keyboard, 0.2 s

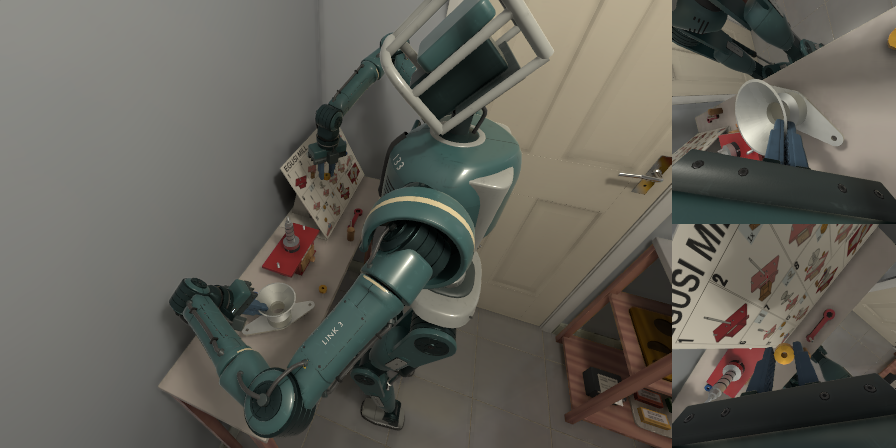R -33 598 858, -6 99 12, 88 0 48, 26. L -193 713 424, 50 80 34, -66 61 -45, 4. Base. Camera 839, 0 69 72, 100 0 0

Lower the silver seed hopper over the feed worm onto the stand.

R> x5 L> d15 r35 w24 q6 x3
